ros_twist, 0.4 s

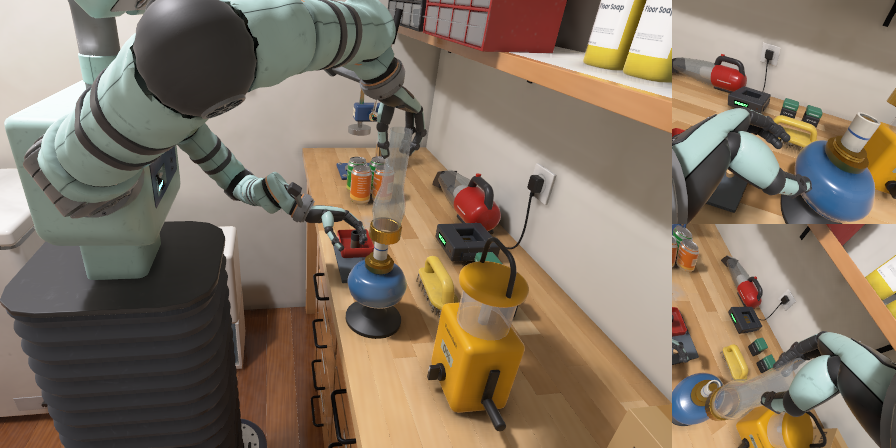R 479 -125 395, 0 0 -100, 91 41 0, 29, tips 13 18 104, 20 58 105, 6 60 105. L 437 -5 148, 43 -75 -49, -87 -50 1, 49, tips 12 -8 105, 18 -69 106, 3 -70 105. Base. Camera 283 -778 622, 13 87 -48, 99 -13 4

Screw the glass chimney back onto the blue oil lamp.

right_twist: {linear: {x: 0.010, y: 0.083, z: -0.016}, angular: {x: -0.03, y: 0.01, z: 0.00}}
right_gripper: {position: 0.014}
right_thumb: {thumb_x: 0.000, thumb_y: 0.000, thumb_z: 0.000}
right_index: {index_x: 0.000, index_y: 0.000, index_z: 0.000}
right_middle: {middle_x: 0.000, middle_y: 0.000, middle_z: 0.000}
left_twist: {linear: {x: -0.010, y: 0.010, z: -0.162}, angular: {x: -0.50, y: -0.30, z: 0.00}}
left_gripper: {position: 0.049}
left_thumb: {thumb_x: 0.000, thumb_y: 0.000, thumb_z: 0.000}
left_index: {index_x: 0.000, index_y: 0.000, index_z: 0.000}
left_middle: {middle_x: 0.000, middle_y: 0.000, middle_z: 0.000}
cmd_vel: {linear: {x: 0.000, y: 0.000}, angular: {z: 0.000}}
